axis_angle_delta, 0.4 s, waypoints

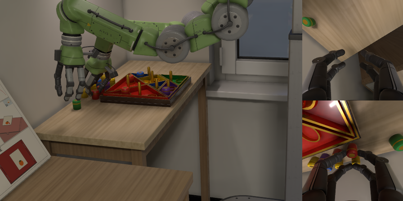R 621 57 777, 43 -18 -88, 38 92 0, 22, tips 18 -20 146, 18 18 146, -18 7 143, -18 -7 143. L 558 320 853, 11 13 -98, -78 62 0, 38, tips 18 27 147, 18 -27 146, -18 -27 146, -18 27 146. Base. Camera -202 1566 1340, 35 -87 -34, -94 -35 -6

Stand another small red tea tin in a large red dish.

right position: -1.5 0.0 4.5; rotation: 0.08 -0.04 1.00 3.3; gripper: 0.7; thumb: 0.0 0.9 -0.3; index: 0.0 -1.3 -0.5; middle: 0.0 -0.2 -0.1; ring: 0.0 0.2 -0.1
left gripper: 3.8; thumb: 0.0 0.0 0.0; index: 0.0 -0.1 0.0; middle: 0.0 0.0 0.0; ring: 0.0 0.0 0.0
base: 0.0 0.0 0.0
